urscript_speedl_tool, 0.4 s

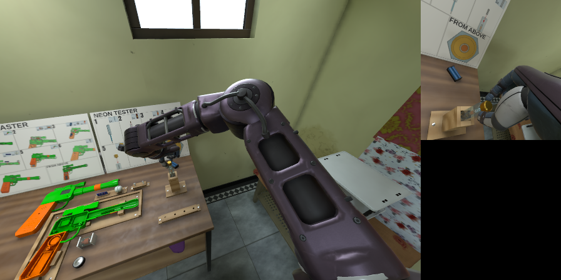R -155 386 369, 1 100 1, 29 -1 96, 11, tips 12 23 104, 14 54 106, 5 38 53, -8 36 48, -19 35 43. Base. Camera 560, 0 61 80, 100 0 0

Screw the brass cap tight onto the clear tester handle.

speedl(in_tool([0.001, -0.001, 0.001, 0.01, 0.01, -1.09]), a=5)
rq_move(222)
set_thumb([0.000, 0.000, 0.000])
set_index([0.000, 0.000, 0.000])
set_middle([0.000, -0.006, 0.010])
set_ring([0.000, -0.003, 0.013])
set_little([0.000, -0.006, 0.011])
set_base([0.000, 0.000, 0.000])
